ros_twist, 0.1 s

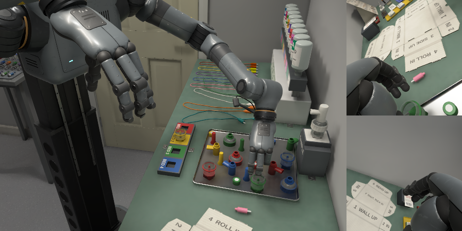R 516 -254 506, 0 0 -100, 100 0 0, 96, tips 17 -13 122, 29 106 124, 6 107 125, -18 107 121. L 598 167 100, 0 0 -100, -42 91 0, 49, tips 16 -14 124, 26 -79 125, 6 -79 125, -13 -40 67. Base. Camera 851 -529 729, -53 66 -53, 79 61 -4

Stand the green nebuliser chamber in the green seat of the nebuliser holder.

right_twist: {linear: {x: 0.000, y: 0.000, z: 0.000}, angular: {x: 0.00, y: 0.00, z: 0.00}}
right_gripper: {position: 0.096}
right_thumb: {thumb_x: 0.000, thumb_y: 0.000, thumb_z: 0.000}
right_index: {index_x: 0.000, index_y: 0.000, index_z: 0.000}
right_middle: {middle_x: 0.000, middle_y: 0.000, middle_z: 0.000}
right_ring: {ring_x: 0.000, ring_y: 0.000, ring_z: 0.000}
left_twist: {linear: {x: 0.063, y: -0.011, z: -0.046}, angular: {x: 0.00, y: 0.00, z: 0.00}}
left_gripper: {position: 0.049}
left_thumb: {thumb_x: 0.000, thumb_y: 0.000, thumb_z: 0.000}
left_index: {index_x: 0.000, index_y: 0.000, index_z: 0.000}
left_middle: {middle_x: 0.000, middle_y: 0.000, middle_z: 0.000}
left_ring: {ring_x: 0.000, ring_y: 0.000, ring_z: 0.000}
cmd_vel: {linear: {x: 0.000, y: 0.000}, angular: {z: 0.00}}
